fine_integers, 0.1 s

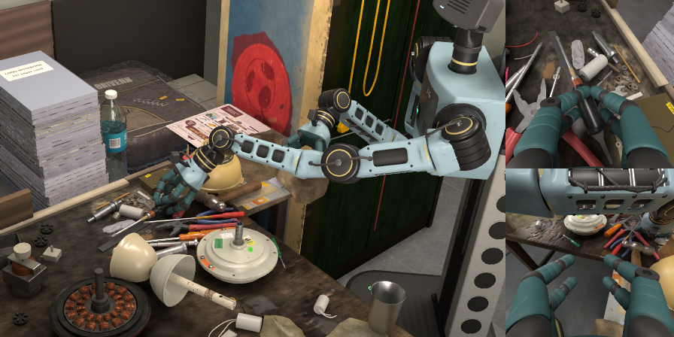R 423 51 117, 42 78 -46, 88 -47 0, 39, tips 19 -28 131, 19 27 131, -19 27 131, -19 -27 131. L 748 140 34, 65 27 -71, 46 -88 9, 0, tips 19 7 131, 19 -6 131, -19 -21 131, -19 23 131. Camera 524 1727 1172, 0 -84 -54, -100 -5 7
42306,5149,11712,-19823,-11867,-11981,3948,1859,-2821,13118,1857,2747,13131,-1857,2745,13131,-1857,-2745,13131,74788,13979,3396,-27175,-7193,-11531,0,1858,703,13091,1857,-571,13092,-1857,-2105,13103,-1857,2260,13116

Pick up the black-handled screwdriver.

42325,5182,11693,-19827,-11877,-11972,3999,1859,-2845,13133,1857,2857,13141,-1857,2856,13141,-1857,-2857,13141,74841,14035,3311,-27171,-7225,-11564,0,1858,509,12992,1857,-99,12899,-1857,-1524,12999,-1857,1636,13020
